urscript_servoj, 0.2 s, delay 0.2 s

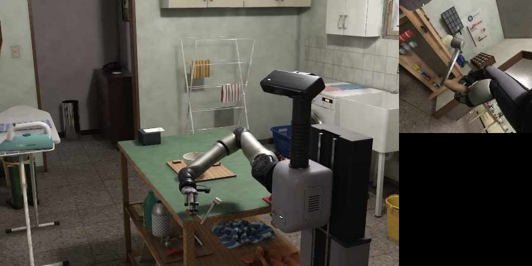R joints 43 108 117 122 2 -54 -115, 352 -203 74, 25 60 -76, 16 75 64, 18, tips 13 24 104, 20 53 105, 5 54 104, -9 36 47. Torso joints 632. Base. Camera 916 1246 784, -37 -89 -26, -92 38 -1
servoj([0.7433, 1.8845, 2.0450, 2.1210, 0.0419, -0.9389, -2.0011])
rq_move(199)
set_thumb([0.013, 0.024, 0.104])
set_index([0.020, 0.053, 0.105])
set_middle([0.005, 0.054, 0.104])
set_ring([-0.009, 0.036, 0.047])
set_torso([0.632])
set_base([0.000, 0.000, 0.0000])

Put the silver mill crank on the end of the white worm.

servoj([0.6933, 2.1088, 1.9654, 2.0580, -0.0504, -1.3693, -1.9929])
rq_move(246)
set_thumb([0.014, 0.040, 0.099])
set_index([0.019, 0.045, 0.102])
set_middle([0.005, 0.048, 0.102])
set_torso([0.633])
set_base([0.000, 0.000, -0.0003])
